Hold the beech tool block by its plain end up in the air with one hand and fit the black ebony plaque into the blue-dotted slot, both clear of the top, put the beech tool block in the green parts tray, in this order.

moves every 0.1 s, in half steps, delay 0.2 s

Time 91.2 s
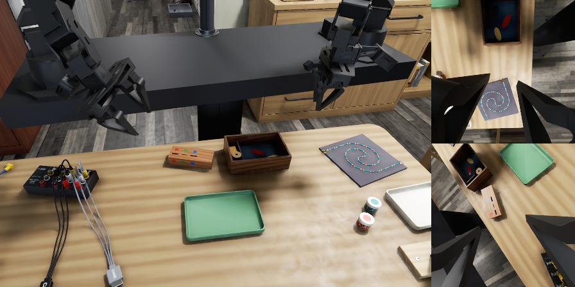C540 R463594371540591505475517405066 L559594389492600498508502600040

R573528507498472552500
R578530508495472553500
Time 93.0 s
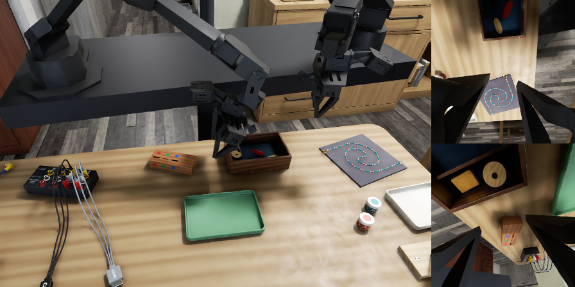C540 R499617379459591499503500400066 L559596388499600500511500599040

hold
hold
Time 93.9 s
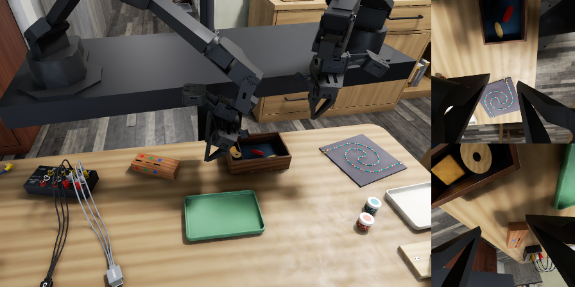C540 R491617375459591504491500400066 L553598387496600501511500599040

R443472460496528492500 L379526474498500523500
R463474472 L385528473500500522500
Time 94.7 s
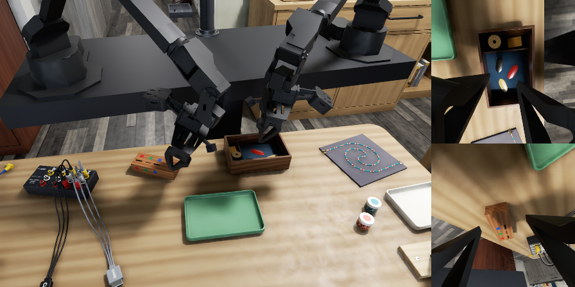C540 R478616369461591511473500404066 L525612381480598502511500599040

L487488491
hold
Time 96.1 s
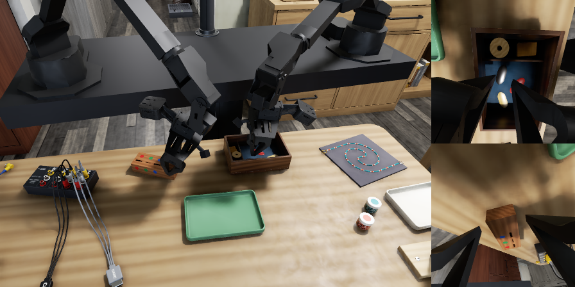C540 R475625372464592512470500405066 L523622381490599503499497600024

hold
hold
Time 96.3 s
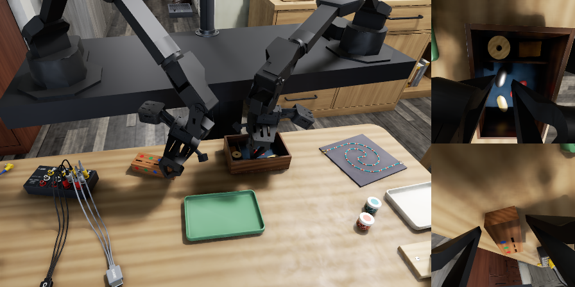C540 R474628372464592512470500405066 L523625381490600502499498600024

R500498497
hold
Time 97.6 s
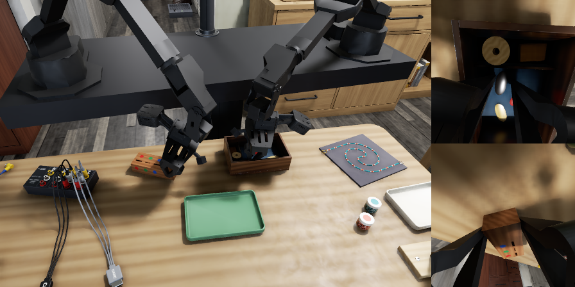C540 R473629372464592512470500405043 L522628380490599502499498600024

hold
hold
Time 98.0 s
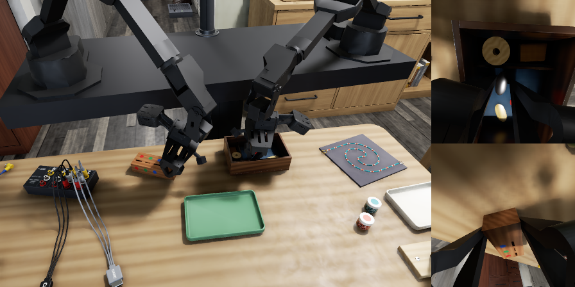C540 R473629372464592512470500405043 L522628380490599502499498600020

L495490489496500502495
hold
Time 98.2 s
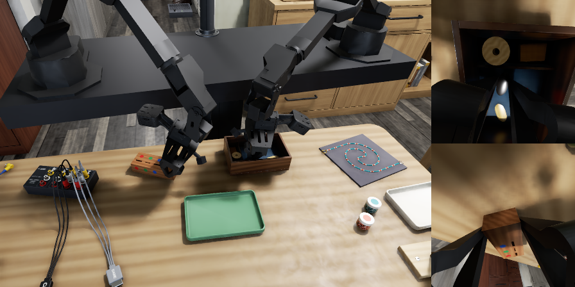C540 R473629372464592512470500405043 L522628380490599502499498600015

L495490489498500503492
L495490489498500503492
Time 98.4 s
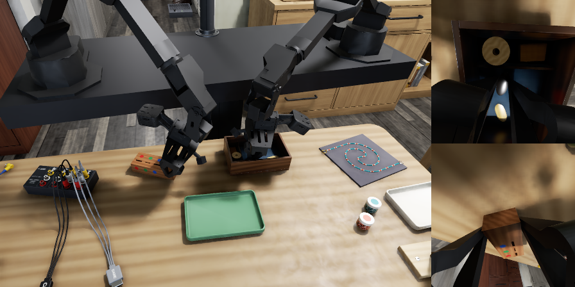C540 R473629372464592511470500405043 L522628380490599502499498600015

L495490489498500503493
hold
hold
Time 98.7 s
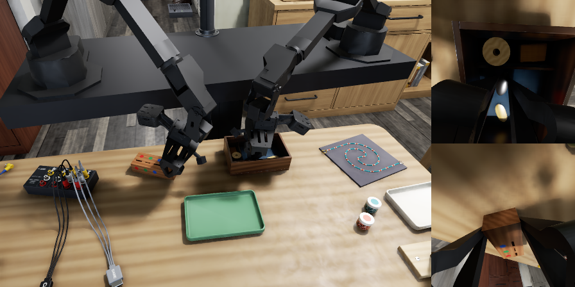C540 R473629372464592511470500405043 L522628380490599502499498600015

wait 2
R501480496 L495478489
R500464493498498496500 L492464487495500504500
R499442492499496494500 L492446487
R502420487501490488500 L491428484
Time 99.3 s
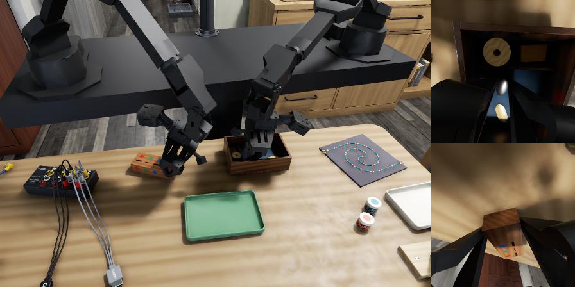C540 R473629372463592512470500405043 L522628380490599502499498600015

R507410483502480480500 L491404481494498508500
R507412483508468471500 L490382476493496510500
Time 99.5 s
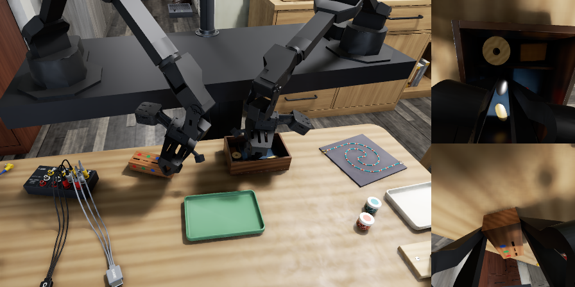C540 R472625372464592512473501404043 L523627380491600503499497600015

R512420486512454462500 L490370469493492517500
R518428488514442456500 L491368467495488521500
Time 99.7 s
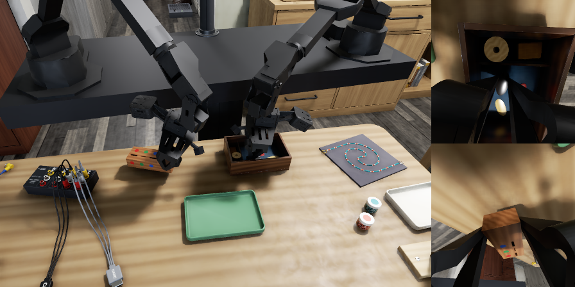C540 R472619371468594512481506402043 L523622380490599503499497600015

R525432488512436452500 L490368459494482530500
R531436490508434450500 L489370453495478535500
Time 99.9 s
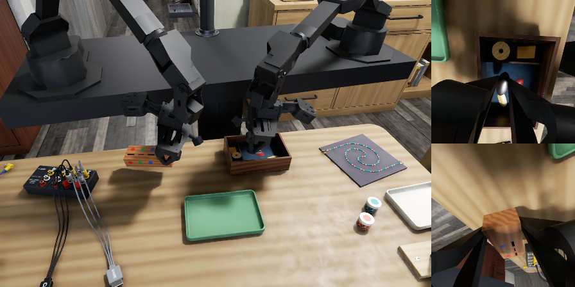C540 R472615371476596513498513401043 L522616379487599502497497600015

R534438490505436447500 L483370444493474541500
R535440488501436447500 L478366438492472546500
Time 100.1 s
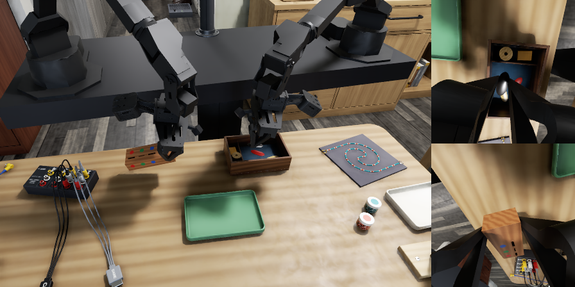C540 R474612371485598513520516403043 L522609376479598502492496600015

R535440488495436448500 L473368437494472547500
R537442489491436447500 L469368439494472547500
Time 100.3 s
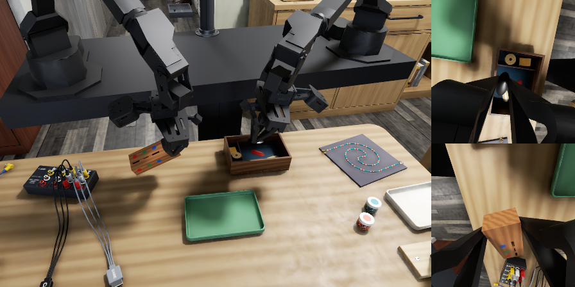C540 R476608370499599514546513412043 L521602371467594500483494598015

R540442491487438449500 L465372442492474546500
R545440492482438449500 L463376445492474546500
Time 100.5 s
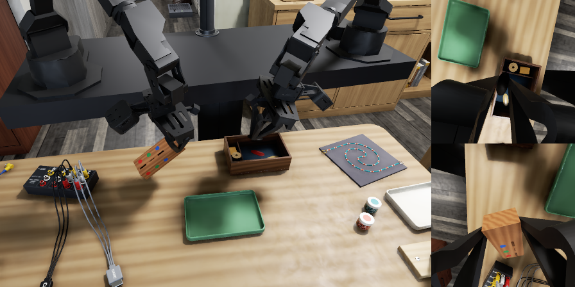C540 R478606370507599514559507420043 L520597369460592499478492597015

R546440493478438448500 L458390449495472545500
R549438496473438447500 L454402451496472544500
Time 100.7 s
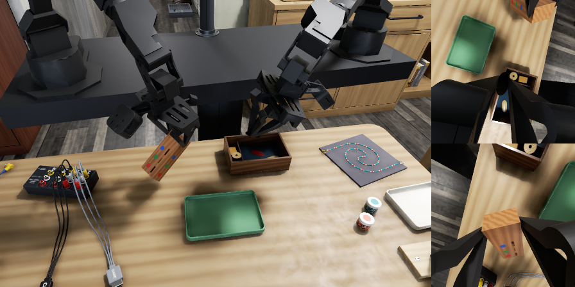C540 R481604370517598513574496433043 L518593365451587496472489595015

R551440494470440449500 L454412451499472543500
R554440496466442452500 L450424453500472542500
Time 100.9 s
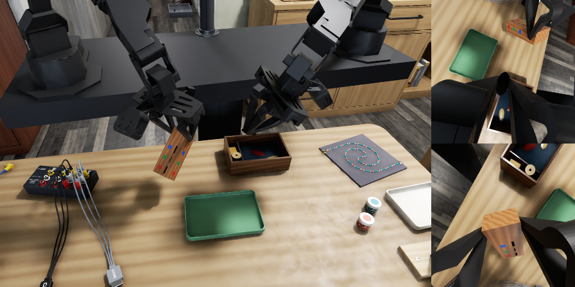C540 R484601370527595512584482449043 L515588362442581492466484593015

R556440500462442454500 L444434458501474540500
R557440506458442456500 L438438464501474540500
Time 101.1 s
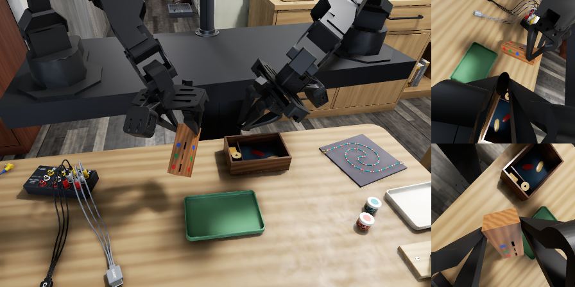C540 R488598370537592511589468468043 L511583358435575488461480590015

R556440507455446459500 L436442473499478536500
R553442505459454464500 L438450484500482532500
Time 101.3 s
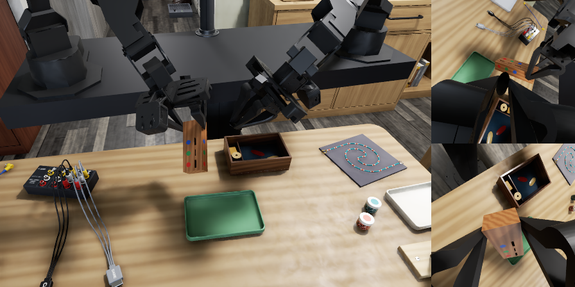C540 R492596371546589509589455488043 L507580355429568484456474586015

R542450500466466472500 L445472498500486524500
R531456497474478477500 L455490508501490516500
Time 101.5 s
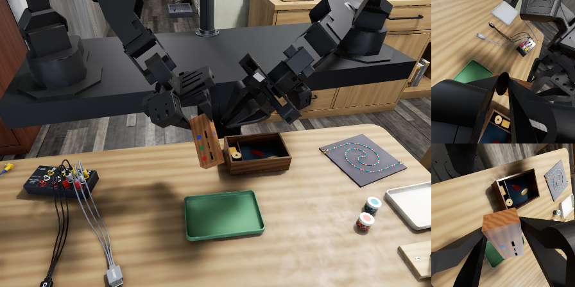C540 R496593372553585507585447507043 L503578354424562480454470583015

L469498510
L480502511499498504500
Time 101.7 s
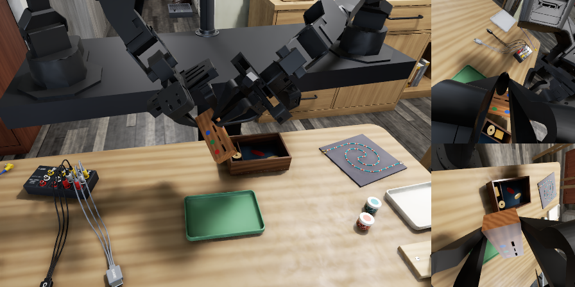C540 R498592372557582505581444518043 L499577354422559478453468582015

L488496506
R510470497
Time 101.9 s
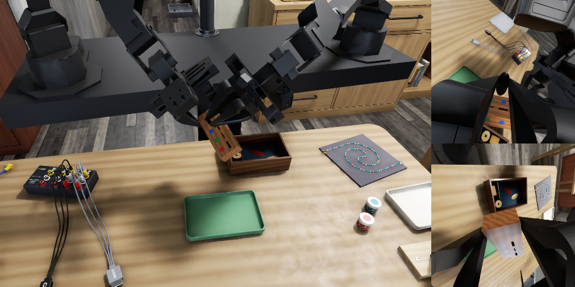C540 R498591372558581505579442520043 L497579355422558478452466581015

hold
hold
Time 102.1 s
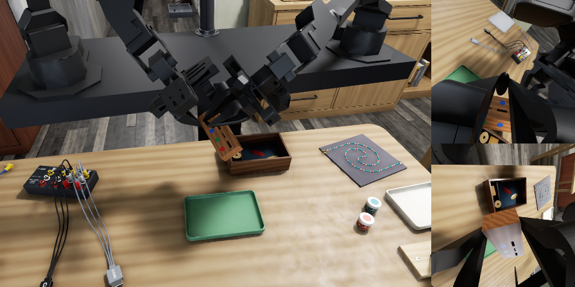C540 R498591372558581505579442520043 L497580356422558478452467581015

R508470496
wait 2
L497470505498498503500
L498458510495498504500
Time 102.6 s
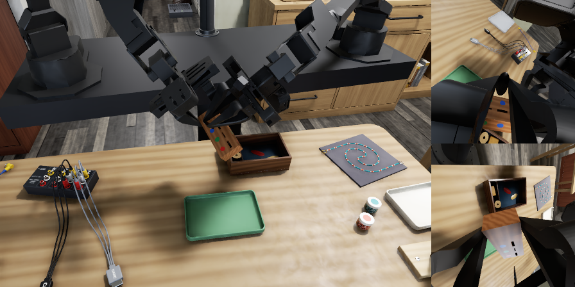C540 R499591372558581505579442520043 L497580356422558478452467581015

L497446518495496504500
L496426519491496506500
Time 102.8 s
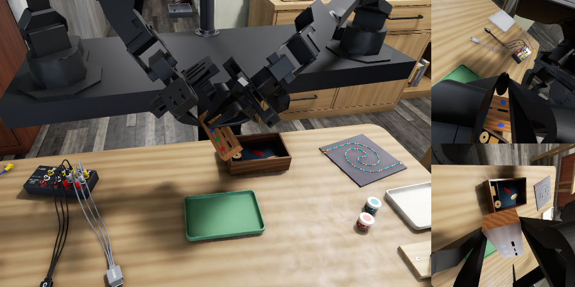C540 R499591372558581505579442520043 L497583356423560479451466580015

L497424518
L500436514
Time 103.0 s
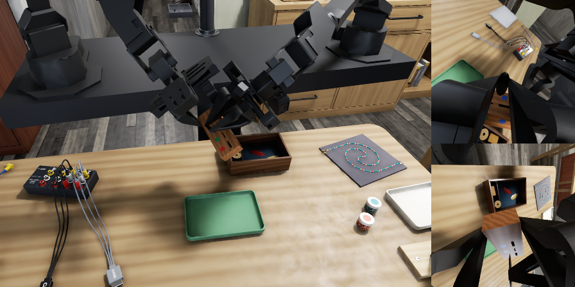C540 R499591372558581505579442520043 L498582358423560478450466580015

L501448508
L500450503
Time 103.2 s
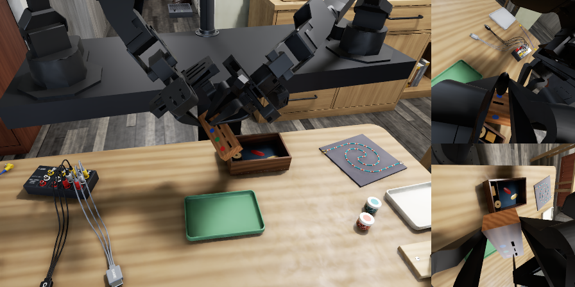C540 R499591372558581505579442520043 L498581360423560477450467580015

L498446499493498507500
hold
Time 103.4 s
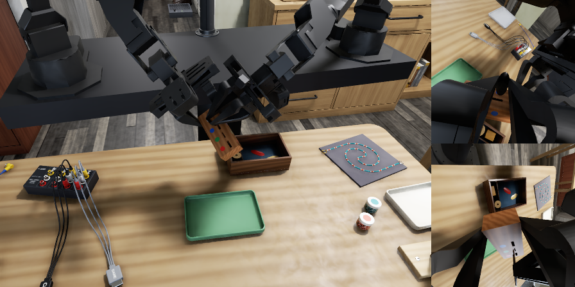C540 R499591372558581505579442520043 L498582360423560477450467580015

hold
hold
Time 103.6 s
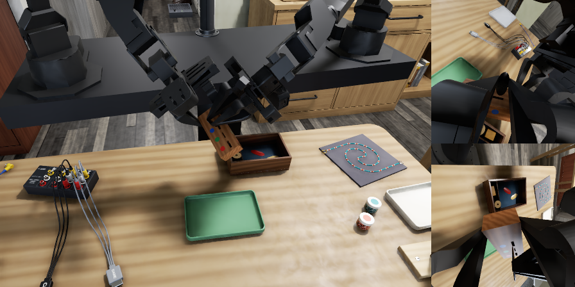C540 R499591372558581505579442520043 L499583360424560477450467580015

hold
L497438498
L500438497
L505440493493498507500
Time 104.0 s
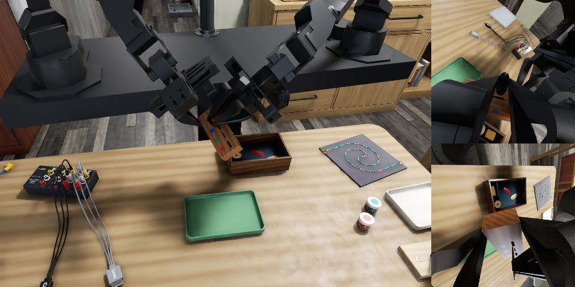C540 R499591372558581505579442520043 L499583361424560477450466580015

L510442490
L512446489
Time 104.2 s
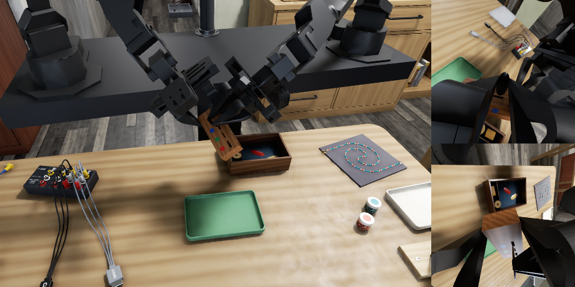C540 R499591372558581505579442520043 L499583361424560477450466580015

L514448490491496506500
hold
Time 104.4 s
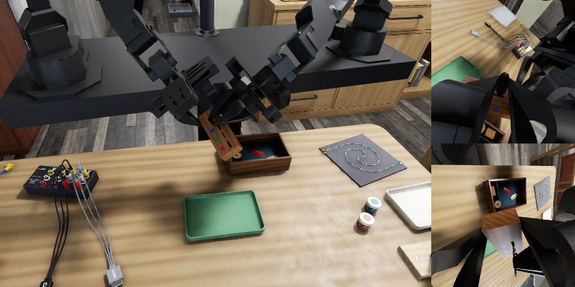C540 R499591372558581505579442520043 L500584361424560477450466580015

hold
L502440490
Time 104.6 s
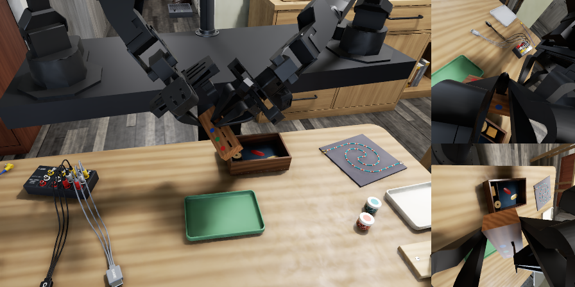C540 R499591372558581505579442520043 L501584361424560476449467579015

hold
hold
L505444493
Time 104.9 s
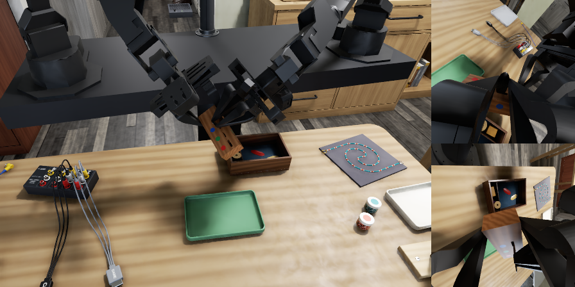C540 R499591372558581505579442521043 L501584361424560476449467579015

L507446497493496507500
L505452503
L503456507
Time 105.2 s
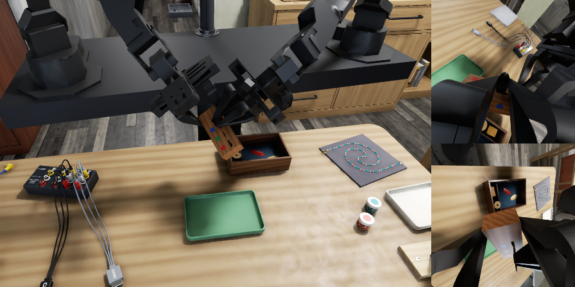C540 R499591373558581505579442521043 L501584362424560476449467579015

L501456506
L500452500494500505500
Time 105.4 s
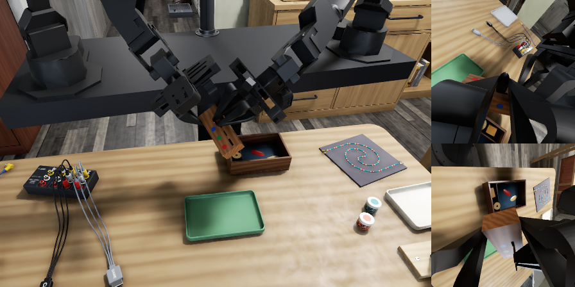C540 R499591373558581505579442521043 L501585362424560475448466579015

L498446496
hold
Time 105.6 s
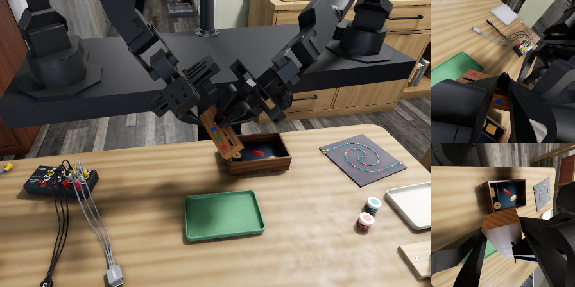C540 R499591373558581505579442521043 L502586363424560475448466578015

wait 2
L496442495493500507510
L496442495493500507506
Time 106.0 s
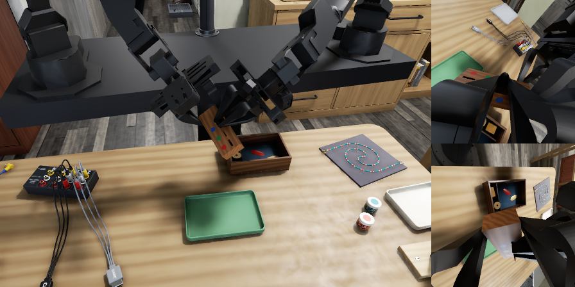C540 R499591373558581505579442521043 L502586363424561476448466579015

hold
hold
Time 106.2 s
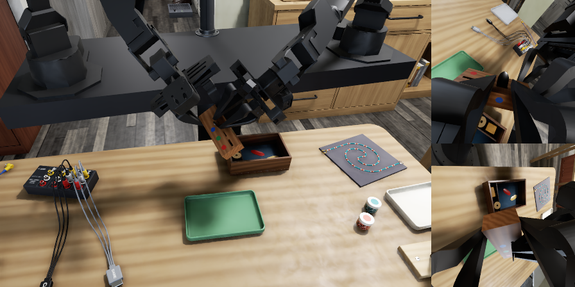C540 R499591373558581505579442521043 L502586363424560476448466579021

L496442495
L501438491493498507500
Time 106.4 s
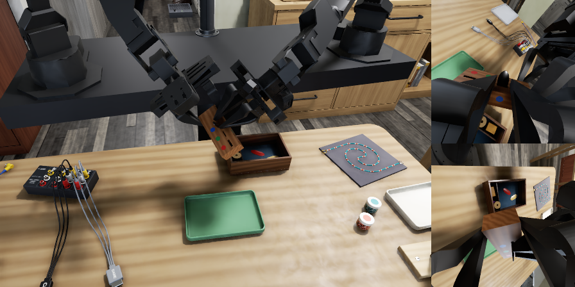C540 R499591372558581505579442521043 L502586363424560476448466578021

L509434487
L520424489493498507503
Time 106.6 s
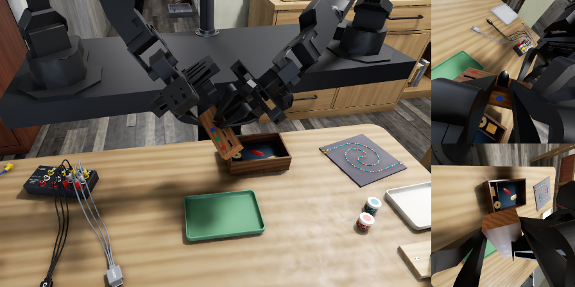C540 R499591372558581505579442521043 L502586363424560476448466579021

R507472490495500494500 L532416493494498505500
R508476486493496495500 L548410502493498503500
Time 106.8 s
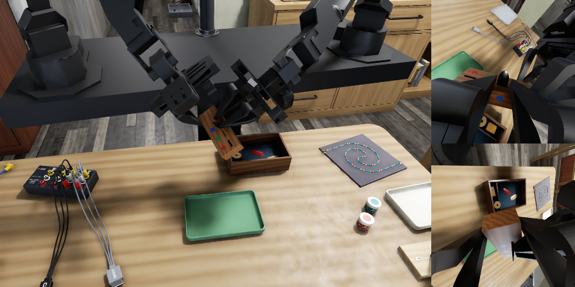C540 R499591372558581505579442521043 L503585363424560475448466578024

R512482479491492496500 L562408509494496498521
R513490470484482499500 L579414519494492491500
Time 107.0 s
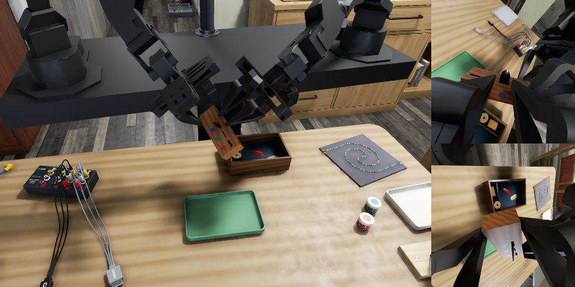C540 R499591372558581505579442521043 L506582363424561475447466578024

R512502465480474501500 L595422528494488484500
R513508460476468500500 L610432535493484478500
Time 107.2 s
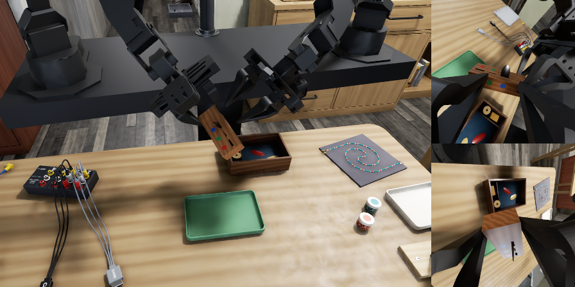C540 R499591371558581505578443526043 L512579365427563474445468577045

R514506456473464501500 L619438542491484474500
R513504450471460499500 L621446550491484471500
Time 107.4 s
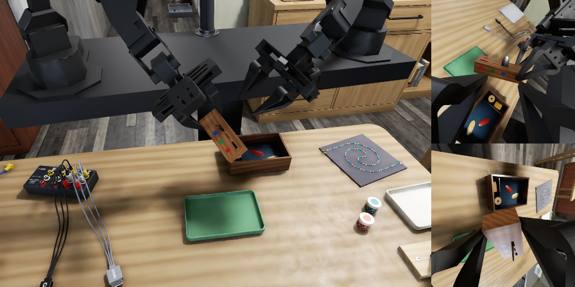C540 R500593369556582505576446536043 L520576368432568472440471575045

R511504446470460501500 L622454556491484471500
R509506445470458501500 L618460561488484472500
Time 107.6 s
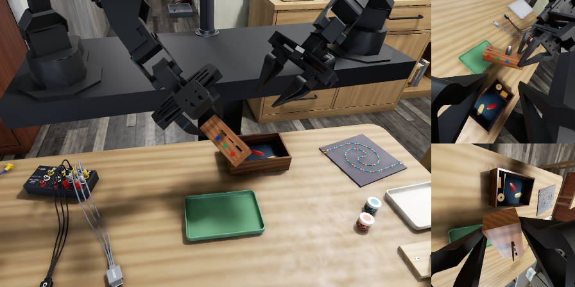C540 R500594366555583505572449548043 L530575372440573469434476572045

R509506445470460501500 L618466565487486474500
R508508447470458501500 L618470565486486475500
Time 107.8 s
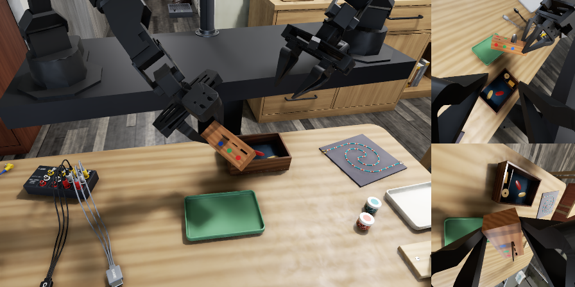C540 R500596362554584505566455560043 L540574377448578466429483568045

R507508449470458501500 L615476563486488478500
R505508447473458501500 L608482558485490480500
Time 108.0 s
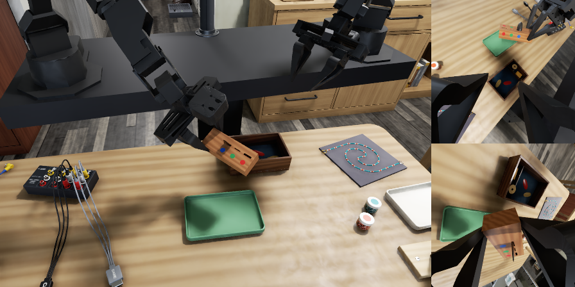C540 R500598358552585505558460571043 L549573383456581463425490566045

R502508445473458501500 L595486552485492482500
R500510441473458501500 L573486539488494486500
